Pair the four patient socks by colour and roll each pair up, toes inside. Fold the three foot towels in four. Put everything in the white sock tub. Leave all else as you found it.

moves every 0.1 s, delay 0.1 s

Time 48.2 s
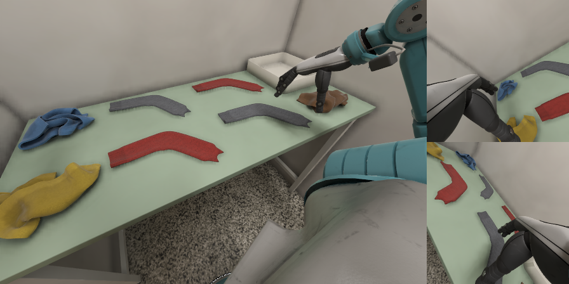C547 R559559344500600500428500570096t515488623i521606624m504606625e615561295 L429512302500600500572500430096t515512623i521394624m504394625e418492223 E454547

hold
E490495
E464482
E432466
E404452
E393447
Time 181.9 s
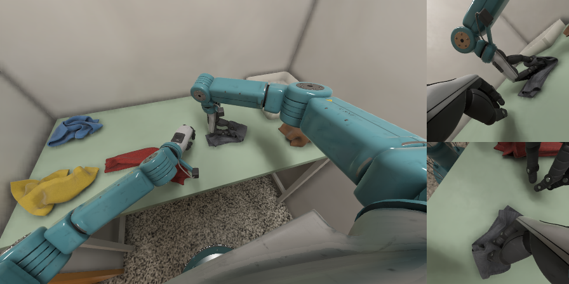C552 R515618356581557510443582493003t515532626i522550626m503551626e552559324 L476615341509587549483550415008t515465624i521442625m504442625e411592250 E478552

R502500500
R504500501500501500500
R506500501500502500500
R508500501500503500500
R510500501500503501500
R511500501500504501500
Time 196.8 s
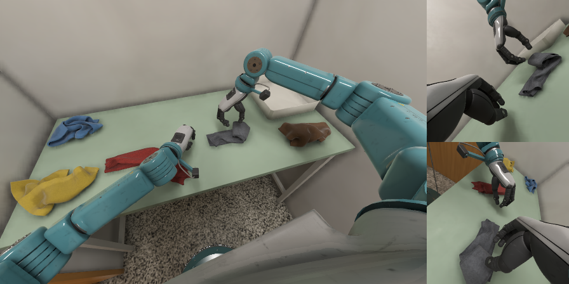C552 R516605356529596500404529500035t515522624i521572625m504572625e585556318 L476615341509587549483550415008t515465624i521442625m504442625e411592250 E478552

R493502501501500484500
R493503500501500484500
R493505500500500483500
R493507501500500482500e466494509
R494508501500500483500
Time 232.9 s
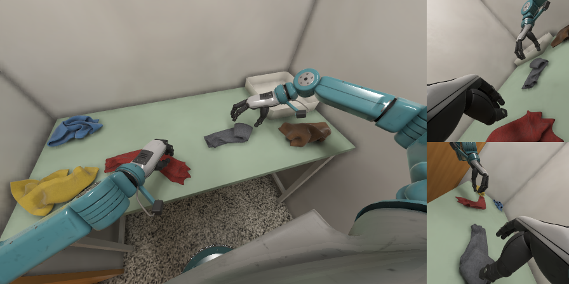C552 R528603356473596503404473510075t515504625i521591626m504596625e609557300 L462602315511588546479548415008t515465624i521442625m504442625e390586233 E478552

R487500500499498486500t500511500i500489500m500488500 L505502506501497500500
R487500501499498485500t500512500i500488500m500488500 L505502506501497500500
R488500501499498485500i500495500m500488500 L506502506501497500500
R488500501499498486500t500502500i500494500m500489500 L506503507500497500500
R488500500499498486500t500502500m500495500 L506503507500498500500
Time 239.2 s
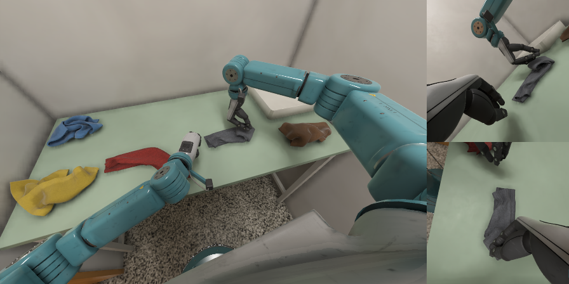C552 R532610354570567475437574522000t514541625i522550626m504550625e572554323 L483612331505587550489550414008t515465624i521442625m504442625e416596247 E478552

R516501495500509500500t501504499
R515502495501508500500i500501500
R514503495501508501500t501504499
R514505495501507502500
R514506495501506502500
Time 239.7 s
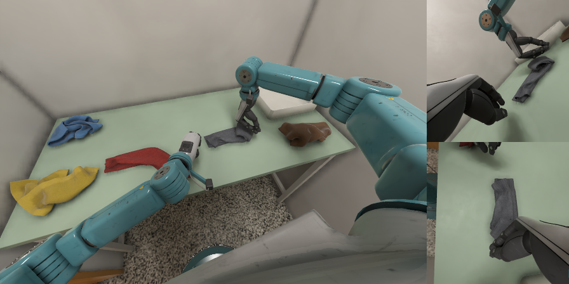C552 R540611351565568465441573533000t514541625i521549625m504550625e580555321 L483612331505587550489550414008t515465624i521442625m504442625e416596247 E478552

R512506495501506502500t501503499
R509505495501505502500
R506504497
Ri501501500
hold
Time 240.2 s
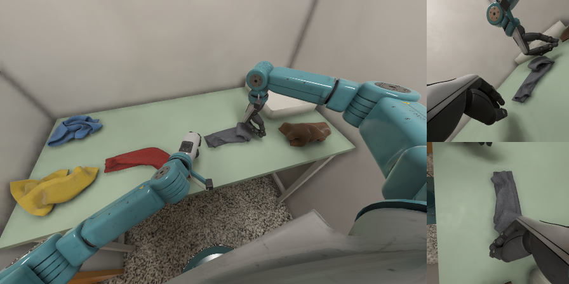C552 R544614349560570462441571538000t514540625i521549625m504550625e587555317 L483612331505587550489550414008t515465624i521442625m504442625e416596247 E478552

Ri501502500
Rt501503499
hold
hold
hold
hold
Rt500503499
hold
hold
hold
hold
hold
hold
hold
hold
Ri500502500
hold
hold
Rt501503499
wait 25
R498498500500498501500t500501499i501505501m500502500
R496494501501496501500t500492500i501513502m500510501
R491490502501493502500t500482500i502521502m500514500
R487488502501490503500t501480500i500523501m500516499
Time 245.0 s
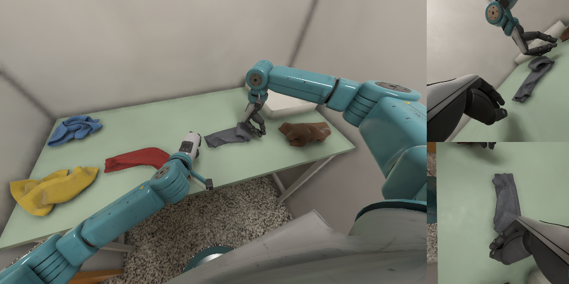C552 R543612349561571464439570536004t514536624i522554627m504556626e587555317 L483612331505587550489550414008t515465624i521442625m504442625e416596247 E478552

R484488503501487503500i499516499m500515500
R481490504501486503500t501494500i499508498
R479493505501487503500
R477495506501487504500i500500499
R475496506501487503500
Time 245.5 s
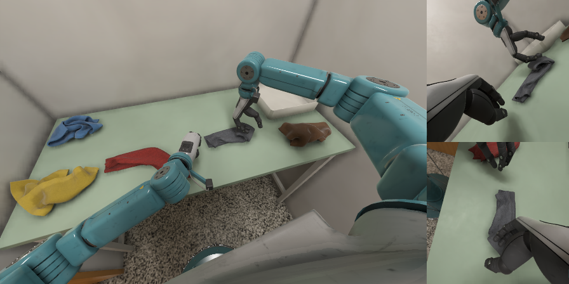C552 R534607352563575480428566522039t515519624i522574626m504573626e582554320 L483612331505587550489550414008t515465624i521442625m504442625e416596247 E478552

R473496506501487503500t500501500i499499500
R473497506501488503500
R475498507501490502500e479496506
R480499506500492501500
R486500504500495501500
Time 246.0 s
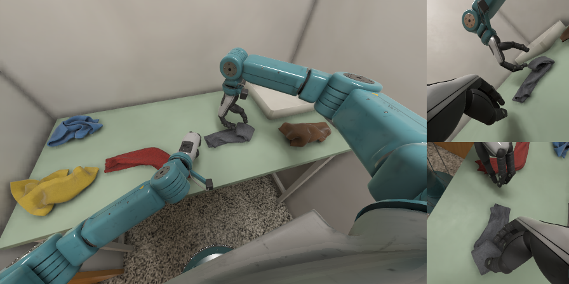C552 R520606356562578494422562507038t515520625i521573626m504574626e572554323 L483612331505587550489550414008t515465624i521442625m504442625e416596247 E478552

R493501502500497501500
R498500501
hold
hold
R501502500500501499500
R502506501500502498500
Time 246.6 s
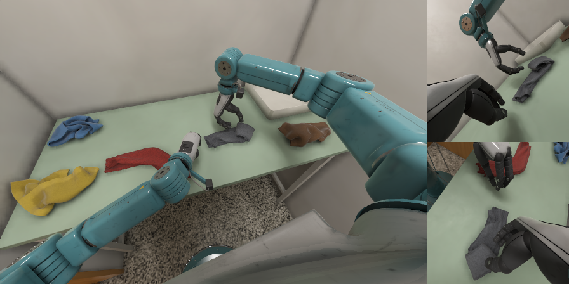C552 R519605352561579497421562503038t515520625i521573626m504574626e570552321 L484611326505587550490550414008t515465624i521442625m504442625e418595242 E478552

R503509502500502498500
R505511503500502498500
R508513502500502498500
R509513501
R511512501
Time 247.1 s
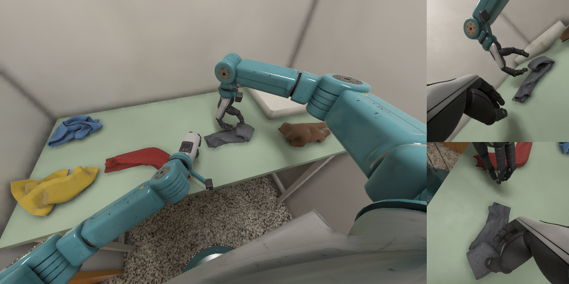C552 R521609353564577495424564506038t515520625i521573626m504574626e569554320 L484611326505587550490550414008t515465624i521442625m504442625e418595242 E478552

R511510500
R509507499
R506504499
R503502500
hold
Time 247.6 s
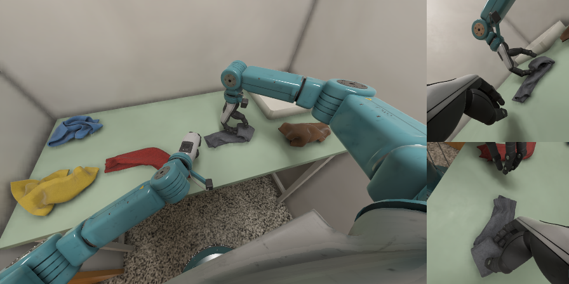C552 R526614353564576495424564506038t515520625i521573626m504574626e573556319 L484611326505587550490550414008t515465624i521442625m504442625e418595242 E478552

hold
hold
Rt500505500i500494500m500494500
R499501500
R498501500t500505500i500494500m500494500
R498502500t500505500i500494500m500494500
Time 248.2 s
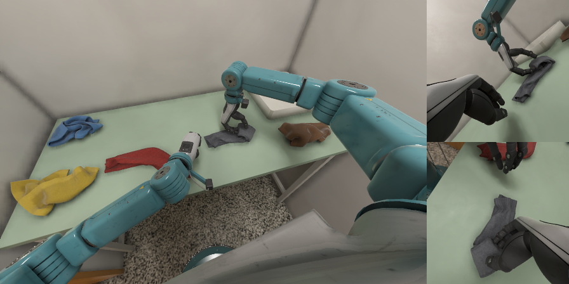C552 R526614353564576495424564506029t515524625i521568626m504568626e573556319 L484611326505587550490550414008t515465624i521442625m504442625e418595242 E478552

Rt500505500i500494500m500494500
R499501500t500505500i500494500m500494500
R498501500t500505500i500494500m500494500
R498502500t500505500i500493500m500494500
Rt500505500i500493500m500494500
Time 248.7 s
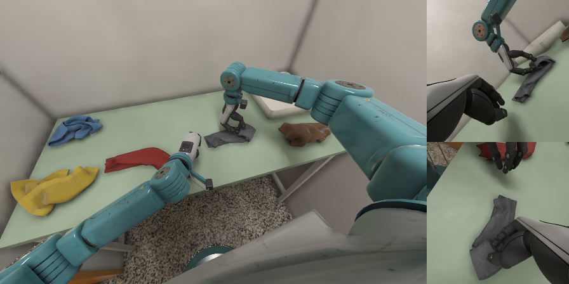C552 R525615353564576495424564506012t515531625i521559626m504559626e572556319 L484611326505587550490550414008t515465624i521442625m504442625e418595242 E478552

R499501500t500505500i500493500m500494500
R498501500t500505500i500493499m500493499
R498501500t500505500i500493498m500493499
R499501500t500506499m500494499
R499502500t500507500
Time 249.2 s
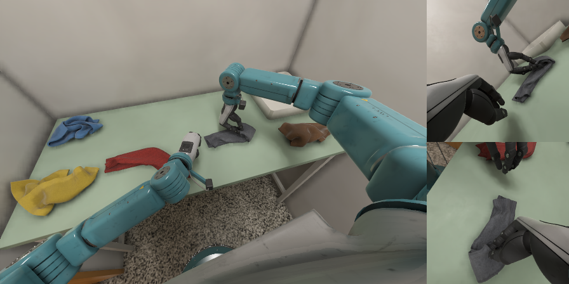C552 R524615353564576495424564506000t515537625i521551626m504549625e572556319 L484611326505587550490550414008t515465624i521442625m504442625e418595242 E478552

Rt500506499m501499500
R499501500t501512496i499492497m501497498
R499501500t502518493i498487495m501494497
Rt502520492i498486494
hold
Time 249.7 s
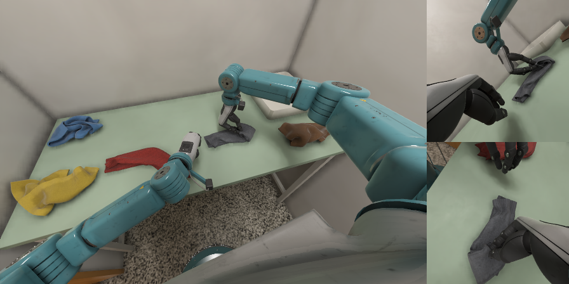C552 R524616353564576495424564506000t515537625i520550626m504548625e571557319 L484611326505587550490550414008t515465624i521442625m504442625e418595242 E478552

Rm500494497
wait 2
R501498500
R503496500500501500500
R505494500500502499500
R506493499500503499500
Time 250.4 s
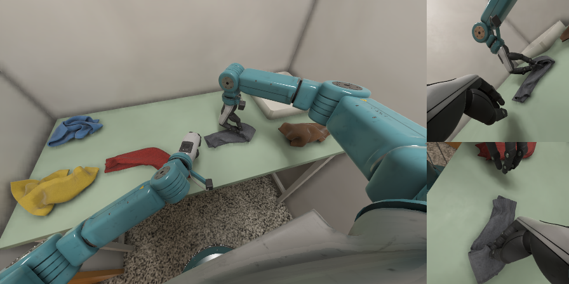C552 R524615353564576495424564506000t514538625i519550625m503547625e572556319 L484611326505587550490550414008t515465624i521442625m504442625e418595242 E478552

R506492499500503499500
R506492499500503498500
R505494499500503498500
R503496499
R502497500
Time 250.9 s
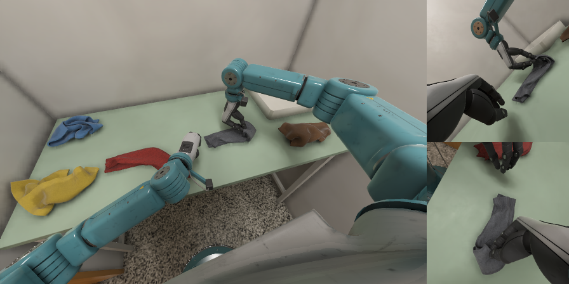C552 R528612353566575491426566511000t514538625i519550625m503547625e574555319 L484611326505587550490550414008t515465624i521442625m504442625e418595242 E478552

hold
R500500500
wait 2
R500499500500502502500
R501498501500503504500
R502496502501505506500
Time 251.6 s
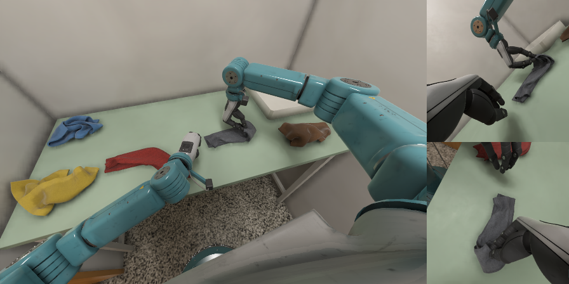C552 R528611353565575490426566512000t514538625i519550625m503547625e574555319 L484611326505587550490550414008t515465624i521442625m504442625e418595242 E478552

R502495502502507508500
R502494502502508510500
R502494502503508511500
R502495503503509511500
R502495504503509511500
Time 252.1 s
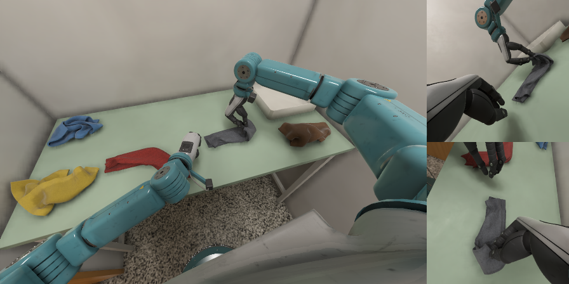C552 R528609353551585486419553523000t514538625i519550625m503547625e582554317 L484611326505587550490550414008t515465624i521442625m504442625e418595242 E478552

R502495504504508511500
R503495503504508511500
R502496503504509510500
R502497504505509510500
R501497504505508510500
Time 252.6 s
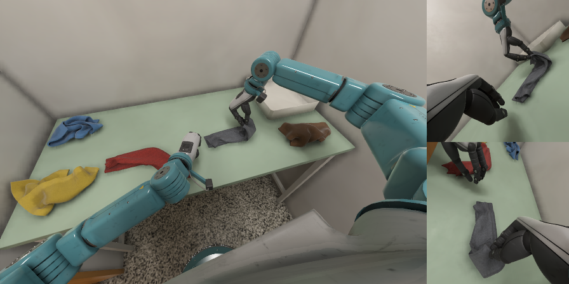C552 R529607355532594485415535539000t514537625i519550625m503547625e592554312 L484611326505587550490550414008t515465624i521442625m504442625e418595242 E478552

R502498504505508510500
R502498504506508509500e516496490
R502499504506508509500
R501500504507509509500
R501501505508509509500
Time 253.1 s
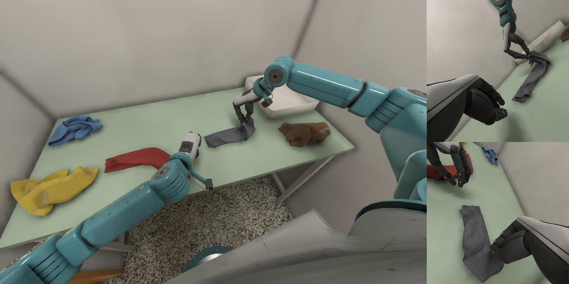C552 R529606358513599492417515554000t514537625i519550625m503547625e600554307 L484611326505587550490550414008t515465624i521442625m504442625e418595242 E478552

R500500506509509510500
R500500507510510510500
R500501507511511510500
R500501507511511510500
R499500508512510510500
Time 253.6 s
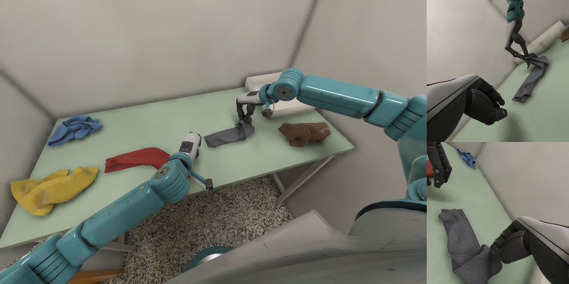C552 R528606362495600508428491569000t514537625i519550625m503547625e607554300 L484611326505587550490550414008t515465624i521442625m504442625e418595242 E478552

R499500508512510509500
R499501507511510509500
R499501507510509508500
R499501507510508508500
R499500506509508507500
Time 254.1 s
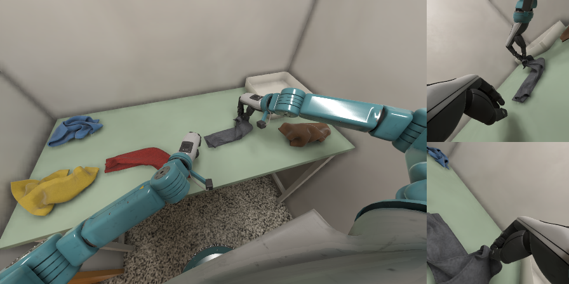C552 R527606366482594529445466576000t514537625i519550625m503547625e611558296 L484611326505587550490550414008t515465624i521442625m504442625e418595242 E478552

R499501506507508506500
R500501505506506505500
R500501504505504503500
R501501502503503502500
R501507500500502501500
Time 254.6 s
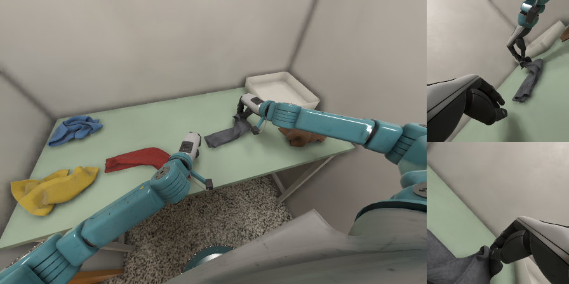C552 R527606369477587543458451577000t514537625i519550625m503547625e610565293 L484611326505587550490550414008t515465624i521442625m504442625e418595242 E478552

R502514497498501499500e499502501
R503518495496500497500
R504517493495500497500
R504514491493500497500
R505512490492500496500
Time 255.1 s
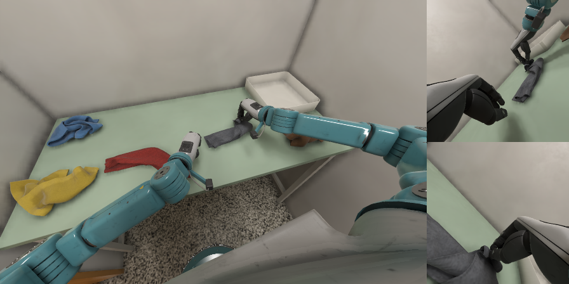C552 R527613372480589540459455580000t514537625i519550625m503547625e608567296 L483612331505587550489550414008t515465624i521442625m504442625e416596247 E478552

R504508493493500496500
R503506495495500497500
R502503497
hold
hold
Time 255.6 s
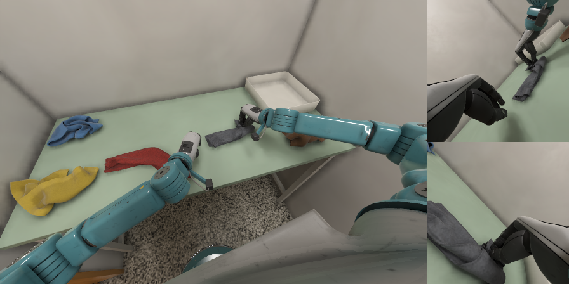C552 R529618368484594530457466584000t514537625i519550625m503547625e608565297 L483612331505587550489550414008t515465624i521442625m504442625e416596247 E478552

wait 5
Rt502517494i501490496m501498498
Rt502504498i502503500m501508500
Rt501491499i502515501m501514501
Rt501486499i500515499m500517500
Rt500485500i500517499m500515500
Ri500509499
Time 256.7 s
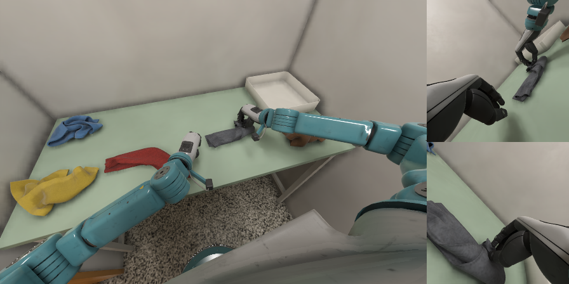C552 R529618368484594530457466584014t515532624i521561626m504560626e608565296 L483612331505587550489550414008t515465624i521442625m504442625e416596247 E478552

Rt500495500i500503500
hold
Rt500497501
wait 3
Rt500499500
hold
hold
Rt500499500
hold
hold
R500498501498500499500t500500501
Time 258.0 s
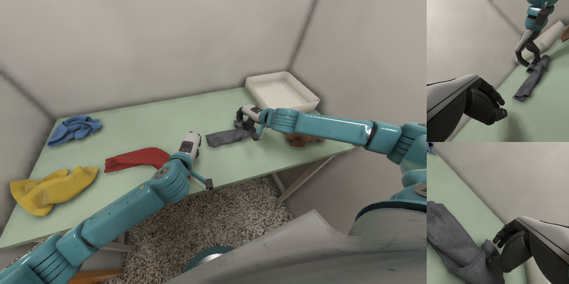C552 R529618368484594530457466584031t515523624i521569625m504569625e608565297 L483612331505587550489550414008t515465624i521442625m504442625e416596247 E478552

R499494502496500498500
R498490504493500497500
R497488505491500496500
R497487506489500494500t500501499
R496487507488500494500
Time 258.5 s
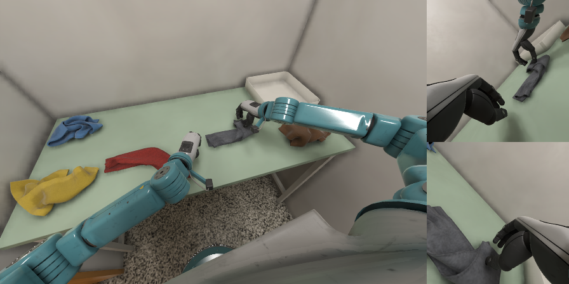C552 R528614369488597522456476586031t515523625i521569625m504569625e607563300 L483612331505587550489550414008t515465624i521442625m504442625e416596247 E478552

R495488508488500494500
R496491507490500495500
R497494505492500496500
R498496503494500497500
R498498502
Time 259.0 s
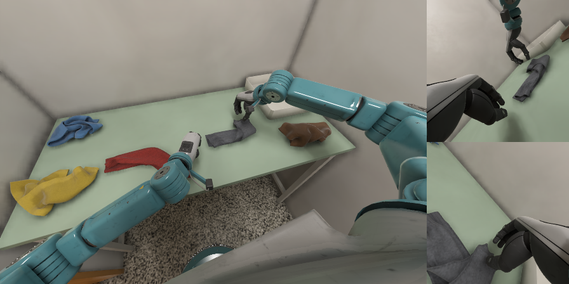C552 R527609372498600503454497589030t515525624i521569625m504569625e600561307 L483612331505587550489550414008t515465624i521442625m504442625e416596247 E478552

hold
hold
hold
R501499500 L501500501498502500500t500506500i500494500m500494500
R502498500501499500500 L502499503497504500500t500511500i500489500m500489500
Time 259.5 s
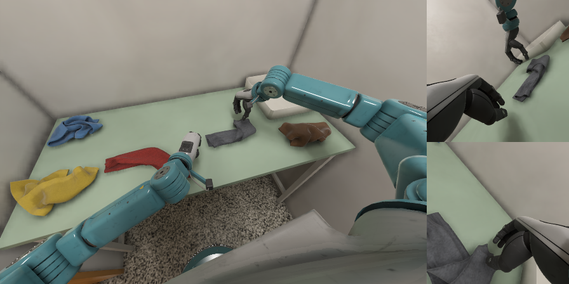C552 R526609372500600500454500589030t515525624i521569625m504569625e598561309 L483612331506587549489550414008t515465624i521442625m504442625e416596247 E478552

R504497500502498501500 L504498506496507500500
R505497500502498501500 L506499508494509501500
R507496500503497501500 L507499509493511502500
R509495500503496501500 L508499510492512502500i500499500e493478520
R511495500503496502500 L508499510492513502500
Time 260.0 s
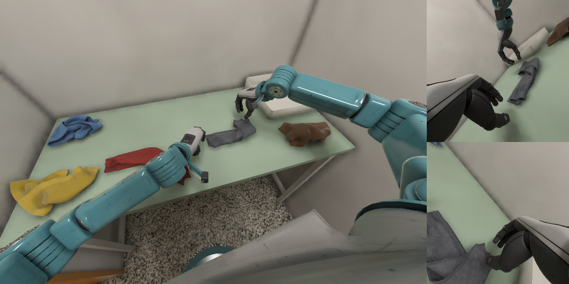C552 R529607372498600504451496587030t515525624i521569625m504569625e601560307 L486612334511591539475541412029t515475624i521431625m504431625e414591253 E478552

R511495499503496502500 L508499510493513502500
R512496499503496502500 L507499510493513502500
R513496500502496502500 L507499510493513502500
R514496500502496502500 L508499510494513503500
R514495500503495502500 L508499510494513503500
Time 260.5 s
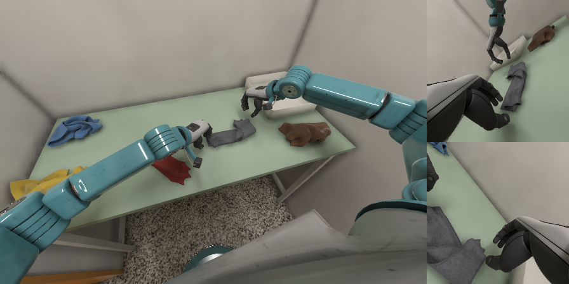C552 R535605372494599508445490583030t515525624i521569625m504569625e607556302 L490612339514596524453528416030t515475624i521431625m504431625e413579263 E478552

R515495499503495502500 L508500509494513503500
R516496499503495502500 L508500510495513504500
R518496499503495502500 L508500510495515505500
R521495499503494503500 L509500511495516505500
R524495499503494503500 L509501511494517506500e526479517
